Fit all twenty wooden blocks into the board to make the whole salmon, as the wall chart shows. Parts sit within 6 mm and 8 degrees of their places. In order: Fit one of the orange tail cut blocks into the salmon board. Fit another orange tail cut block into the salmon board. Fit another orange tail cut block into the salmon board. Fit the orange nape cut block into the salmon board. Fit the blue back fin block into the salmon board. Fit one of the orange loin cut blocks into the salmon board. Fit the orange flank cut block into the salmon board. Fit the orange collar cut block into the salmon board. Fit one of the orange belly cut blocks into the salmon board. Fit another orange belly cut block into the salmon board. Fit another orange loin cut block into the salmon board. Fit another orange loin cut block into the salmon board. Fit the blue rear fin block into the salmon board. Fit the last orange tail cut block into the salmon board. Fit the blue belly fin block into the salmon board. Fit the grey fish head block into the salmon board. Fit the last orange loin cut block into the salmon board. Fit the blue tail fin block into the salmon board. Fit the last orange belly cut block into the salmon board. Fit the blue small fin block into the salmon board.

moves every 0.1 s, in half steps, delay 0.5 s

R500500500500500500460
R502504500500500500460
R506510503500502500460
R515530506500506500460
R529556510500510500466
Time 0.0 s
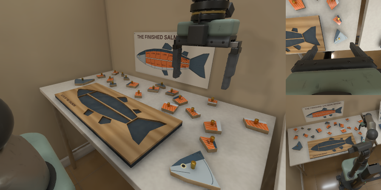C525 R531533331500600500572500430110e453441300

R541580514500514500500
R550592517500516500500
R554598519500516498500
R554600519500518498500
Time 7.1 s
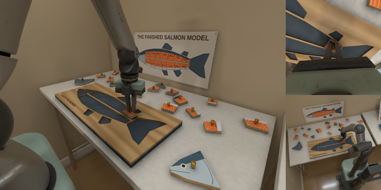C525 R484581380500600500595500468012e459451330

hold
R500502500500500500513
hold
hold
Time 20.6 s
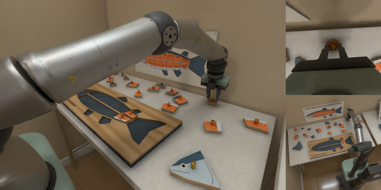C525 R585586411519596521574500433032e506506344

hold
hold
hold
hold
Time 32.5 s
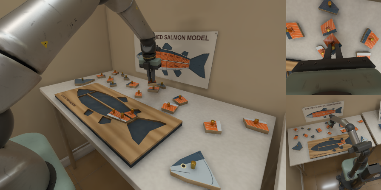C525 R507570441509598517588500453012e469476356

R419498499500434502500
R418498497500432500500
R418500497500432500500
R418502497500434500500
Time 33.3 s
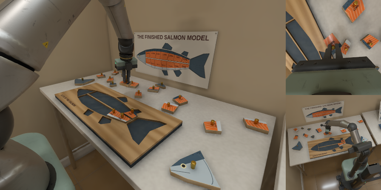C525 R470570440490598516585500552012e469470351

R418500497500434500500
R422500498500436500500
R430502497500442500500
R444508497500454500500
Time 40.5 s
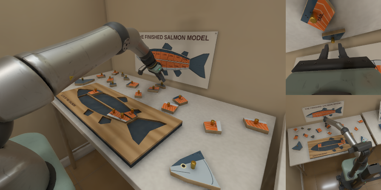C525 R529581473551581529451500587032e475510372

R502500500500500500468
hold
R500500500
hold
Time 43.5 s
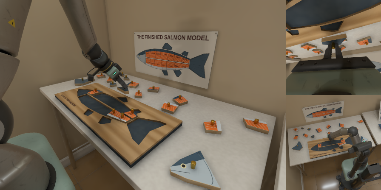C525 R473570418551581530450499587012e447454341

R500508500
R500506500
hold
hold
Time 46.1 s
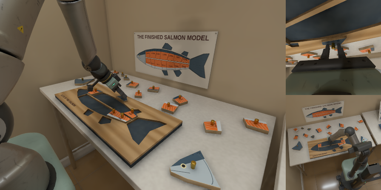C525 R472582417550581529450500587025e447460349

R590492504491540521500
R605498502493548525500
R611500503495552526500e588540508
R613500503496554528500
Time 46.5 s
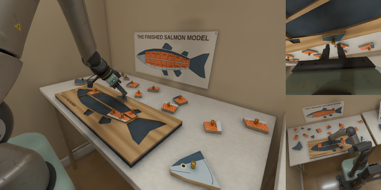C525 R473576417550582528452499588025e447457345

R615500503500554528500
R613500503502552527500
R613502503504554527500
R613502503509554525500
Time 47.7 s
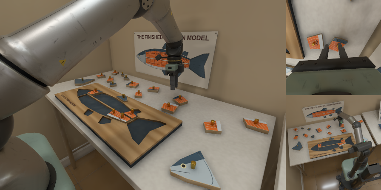C525 R539573419504600497556501583032e493487346

hold
R500514500
R500528500
R500540502
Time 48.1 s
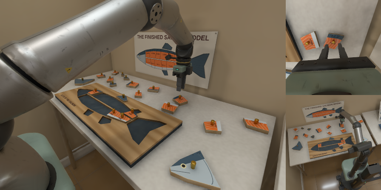C525 R545575419500600500564500577032e497492346

R500542502
R500538500
R500526498
R500514500
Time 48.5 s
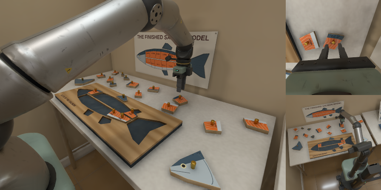C525 R545577419500600500563500577032e497492347

R500508500
R500504500
hold
R502500500500500500468
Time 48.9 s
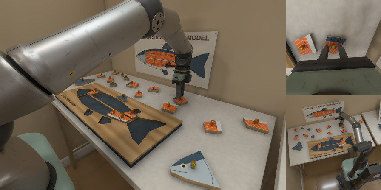C525 R545585419500600500563500577032e498496348

hold
R500500500
hold
hold
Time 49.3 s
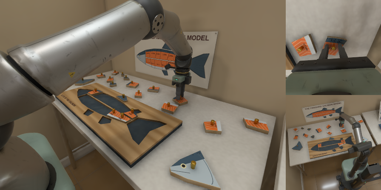C525 R545587419500600500563500577032e499497348

hold
R500492500
R500480500
R498456500
R490436501500504500500
R465432503500512500500
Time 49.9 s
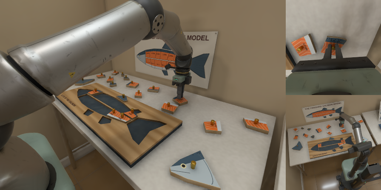C525 R545587419500600500563500577012e499497348

R434444507500522500500
R406466512500532500500
R386486511500538502500
R377498512500542502500
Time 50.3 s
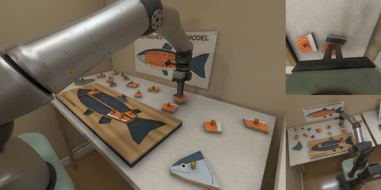C525 R545580419500600500564500577012e498494347

R377498512498544500500
R375498513498544500500
R375500513500542500500
R377500512500542502500
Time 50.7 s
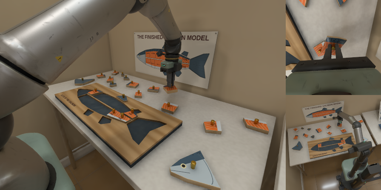C525 R529570421501600500578499563012e490482346

R377498512500544502500
R375498512500544500500
R375500513500542500500
R377500514500542500500
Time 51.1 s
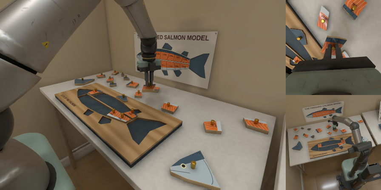C525 R501570424501600500594499534012e476471348

R377500514500544500500
R379498512500542502500
R392502510500538502500
R422512508500528500500
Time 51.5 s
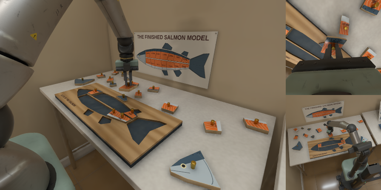C525 R474570427500600500600500502012e461465350

R451522505500516500500
R477524503502508500500
R494520501
R500514498
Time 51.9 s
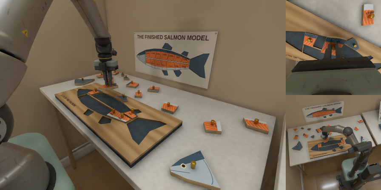C525 R447570430500600499596500471012e447463353

R502512500
R500508500
R500506500
hold
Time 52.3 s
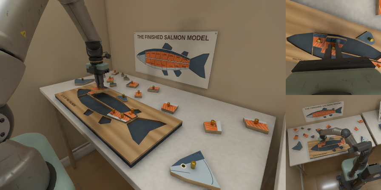C525 R438575431500600500592500460012e440465355

hold
hold
R500502498
R500504498
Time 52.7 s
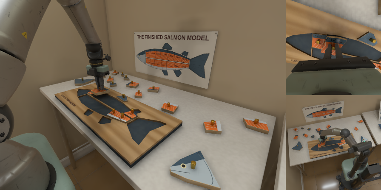C525 R438577430500600500592500460012e440466356

R500506500498500502500
R500508500
R502510500500500500500
R500510500
R500510500
R500510500
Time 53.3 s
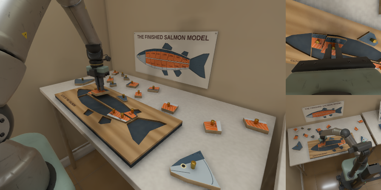C525 R438578430500600500592500460012e440466357

R500510500
R500510500
R498508502
R498504502
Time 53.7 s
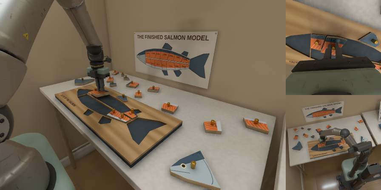C525 R438580430500600500592500460012e441467358

R498502502
R498502502
hold
hold
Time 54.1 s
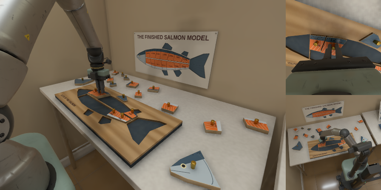C525 R438582430500600500592500460012e441468359

R500502500500500500513
hold
hold
hold
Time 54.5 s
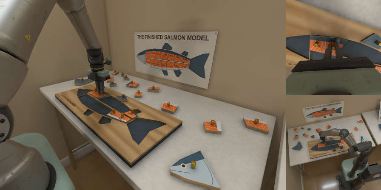C525 R438583431500600500592500460012e441469359

R500498500
R500490500
R500480500
R506468497502502500500
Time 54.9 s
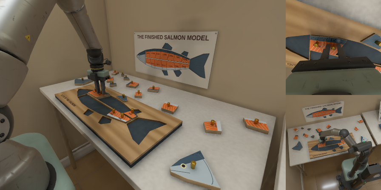C525 R438583431500600499592500460025e440469359

R519458492502504500507
R545468482500512500500
R570484471500520500500
R594494462502524498500
R607498458504528499500
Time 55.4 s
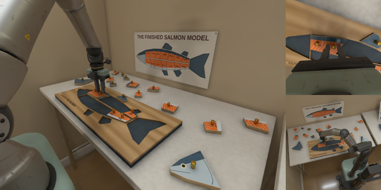C525 R438581431500600499592500460025e440468358

R609500456502530498500
R609500456503530496500
R609500454503528496500
R611500454503528496500
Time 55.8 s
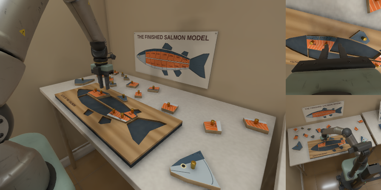C525 R447575427500600500588500452032e444463353

R611500456502530498500
R609500456502530498500
R611500454503530496500
R609500456501528496500
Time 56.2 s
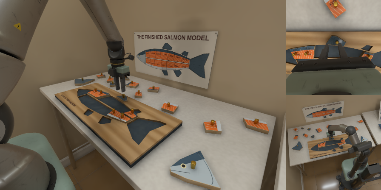C525 R471574417502600503575500434032e451459347

R609500456501528496500
R611500456501530496500
R611498456503530496500
R609500454503530496500
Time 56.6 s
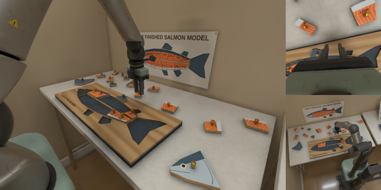C525 R495574407504600504558501419032e459459343

R609502454501530496500
R609500454501528494500
R609500456501528494500
R609500456501530496500
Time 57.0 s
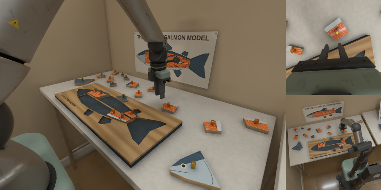C525 R519574397508600503539500408032e468461341

R611500456501530496500
R611500454501530496500
R609500456499528496500
R611500456499528496500
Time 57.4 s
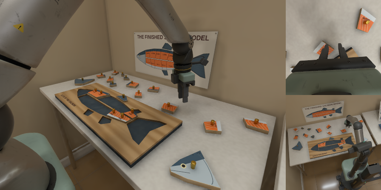C525 R543574387511599502518500402032e477465340

R609500456501530494500
R607500456501530494500
R598500461499526496500
R583502465498522498500
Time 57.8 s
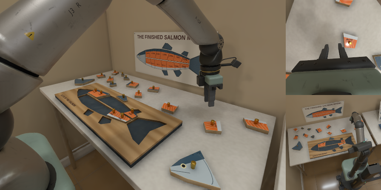C525 R567574377514599500495500400032e489474339

R556502477500514498500
R530502490500506498500
R510500497500502498500
hold
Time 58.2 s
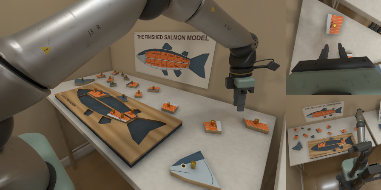C525 R591574368517599495472500404032e502488337

hold
hold
R500514500
R500528500
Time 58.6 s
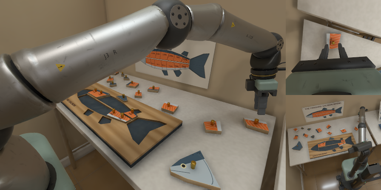C525 R604575362517598493462500408032e511502334

R500542500
R500544500
R500536500
R500526500
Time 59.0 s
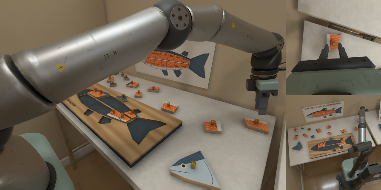C525 R605575362517598493461500408032e511502334

R500516500
R500508500
hold
R500500500500500500468
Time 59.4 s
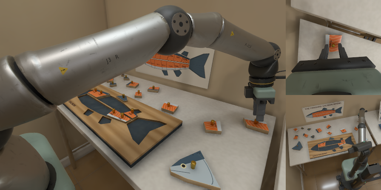C525 R605582362517598493461500408032e512505335

hold
hold
hold
hold
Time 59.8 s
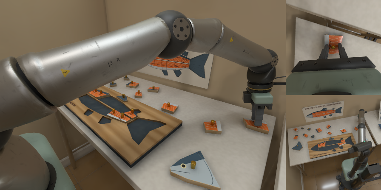C525 R605586362517598493461500408032e512507335

hold
R500492500
R500482500
R498460500
R492440501500496500500
R471434506500484500500
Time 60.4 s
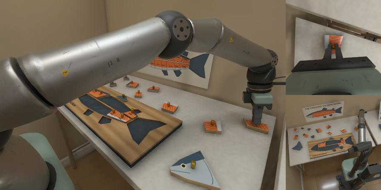C525 R605587362517598493461500408012e512507335

R446442509500470500500
R417462515500452500500
R395484518500440502500
R384496521498434502500
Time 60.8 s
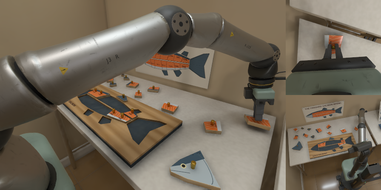C525 R604580362517598493462500408012e512505335

R382498520498434502500
R382500520500434502500
R382500520500432502500
R382500520500432500500
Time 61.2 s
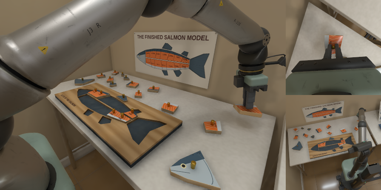C525 R590570365519598499489501401012e502485334

R382500520500432500500
R382500519500432502500
R382500520500434502500
R382500520500434502500
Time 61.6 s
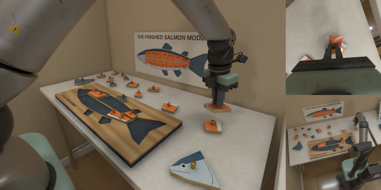C525 R565570369517598508539500408012e488466329

R382500520498432502500
R382500520500432500500
R382500520500432500500
R382500520500432502500
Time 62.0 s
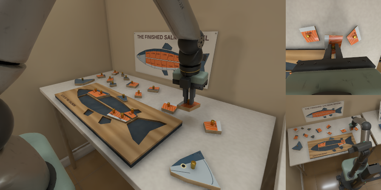C525 R539570374512598515580500440012e479456321

R382500520500434502500
R382500519500434502500
R382500520500432500500
R382500520500432500500
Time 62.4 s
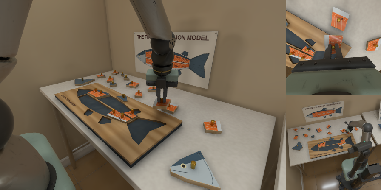C525 R512570378503598519599499488012e471450316

R382500519500434502500
R391500518500436502500
R401502517500442502500
R428512512500460500500
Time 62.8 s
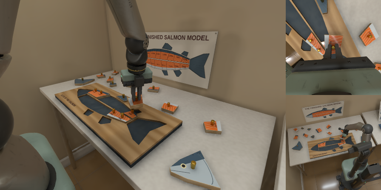C525 R486570383493598517592500538012e466447314

R459524507500476500500
R481524504
R496518501
R500514500500500500500
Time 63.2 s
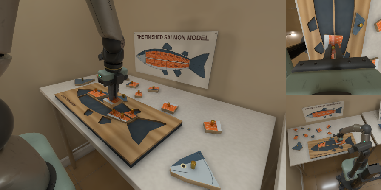C525 R462570387485598512562500578012e463447317

R500512500
R500508500
R500504500
hold
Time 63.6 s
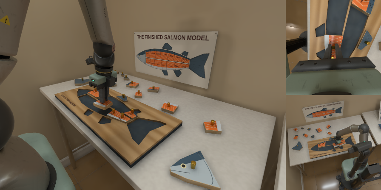C525 R453574389484598509549500587012e464449322

hold
hold
R502502500
R502504500
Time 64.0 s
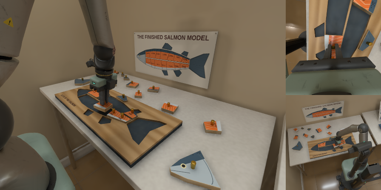C525 R453577388484598509549500587012e465450324

R500506500
R500508498
R500510500
R500512500
R500510500
R500508500
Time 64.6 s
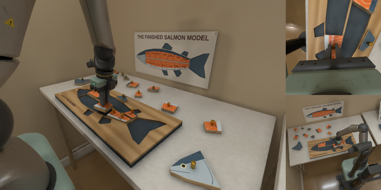C525 R453577389484598509549500587012e466451324

R500508500
R500510500
R504508497
R509506493
